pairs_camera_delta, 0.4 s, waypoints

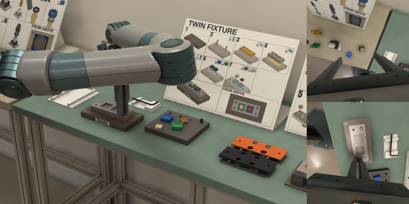R -100 25 1654, 0 90 44, 78 -28 56, 9. L -533 -367 1932, 0 89 45, 98 8 -16, 128. Camera 817, -1 -89 -45

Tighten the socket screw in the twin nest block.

R: position x=-1 y=-1 z=+1 rotation rx=+0.3 ry=+55.8 rz=+27.8 grip=-9 | L: position x=-1 y=+0 z=+1 rotation rx=+0.0 ry=+0.0 rz=-0.1
